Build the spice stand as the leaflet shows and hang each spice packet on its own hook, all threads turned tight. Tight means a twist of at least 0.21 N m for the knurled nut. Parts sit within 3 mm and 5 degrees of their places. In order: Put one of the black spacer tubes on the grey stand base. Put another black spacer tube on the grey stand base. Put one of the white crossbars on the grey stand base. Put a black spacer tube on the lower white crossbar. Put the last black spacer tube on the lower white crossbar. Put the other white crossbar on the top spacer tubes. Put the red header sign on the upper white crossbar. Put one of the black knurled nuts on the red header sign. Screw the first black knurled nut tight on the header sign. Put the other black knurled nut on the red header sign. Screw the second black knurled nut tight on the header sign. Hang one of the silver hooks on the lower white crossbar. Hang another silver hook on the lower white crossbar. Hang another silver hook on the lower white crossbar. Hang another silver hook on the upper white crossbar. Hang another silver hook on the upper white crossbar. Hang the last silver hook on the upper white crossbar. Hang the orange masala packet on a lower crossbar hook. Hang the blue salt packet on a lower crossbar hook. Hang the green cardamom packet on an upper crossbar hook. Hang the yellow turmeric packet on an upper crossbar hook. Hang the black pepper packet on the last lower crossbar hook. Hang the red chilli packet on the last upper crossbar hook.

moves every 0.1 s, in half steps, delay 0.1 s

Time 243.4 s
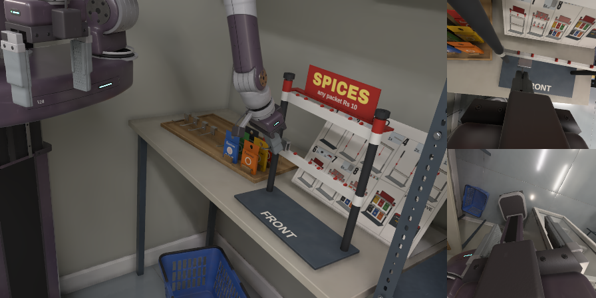C524 R440546395500600500452500412094e392446421 L546603494544585527551500414003e494490487

L499498501
hold
L497498503
hold
hold
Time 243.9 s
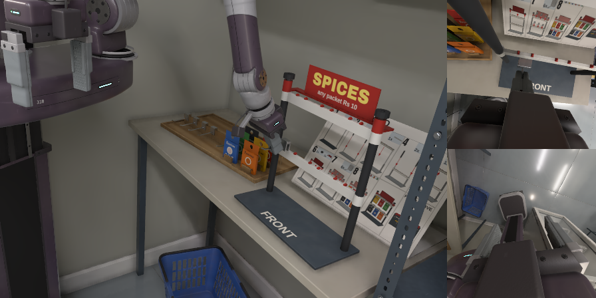C524 R440546395500600500452500412094e392446421 L546603495544585527551500414003e494490487

hold
hold
L517500508501500496500
L534504516504500490500
L528510514
